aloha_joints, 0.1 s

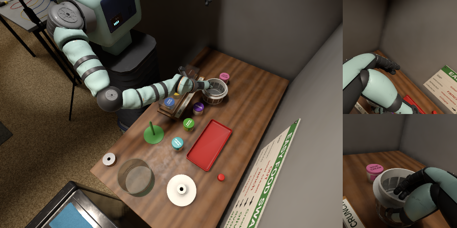R joints 56 35 -73 87 58 -27 65, 488 32 84, -14 55 -82, 91 40 12, 27, tips 13 20 104, 18 59 105, 3 59 105. L joints 121 46 -73 116 108 -110 -144, 432 -29 512, 57 -65 -51, -57 -76 32, 81, tips 13 10 103, 18 -89 104, 3 -89 105. Torso joints 353. Camera 667 -538 778, -29 43 -86, 86 51 -4
[2.113, 0.795, -1.276, 2.029, 1.880, -1.912, -2.514, 1.00, 0.013, 0.010, 0.103, 0.018, -0.089, 0.104, 0.003, -0.089, 0.105, 0.973, 0.610, -1.276, 1.524, 1.005, -0.470, 1.142, 0.33, 0.013, 0.020, 0.104, 0.018, 0.059, 0.105, 0.003, 0.059, 0.105, 0.353]

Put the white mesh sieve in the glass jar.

[2.114, 0.795, -1.276, 2.029, 1.880, -1.912, -2.514, 1.00, 0.013, 0.010, 0.103, 0.018, -0.089, 0.104, 0.003, -0.089, 0.105, 0.967, 0.605, -1.276, 1.516, 0.998, -0.464, 1.138, 0.34, 0.013, 0.020, 0.105, 0.018, 0.059, 0.105, 0.004, 0.059, 0.105, 0.353]
